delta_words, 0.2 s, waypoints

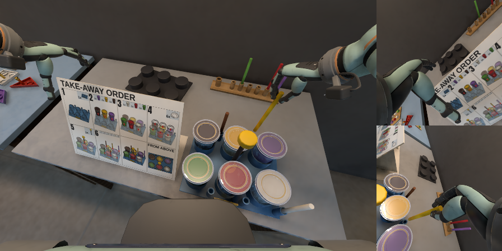R 236 291 286, -1 100 0, -50 0 87, 7, tips 12 27 104, 20 46 105, 5 48 105. L -294 258 308, 0 100 0, -24 0 -97, 81, tips 13 24 95, 18 -102 96, 3 -103 97. Base. Head 0 52. Camera 583, 0 83 56, 100 0 0

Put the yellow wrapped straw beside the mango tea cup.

R right 1 down 17 away 1 close 2t500501499i500500500m500500499 L right 0t500500500i500500500m500500500 B500500500
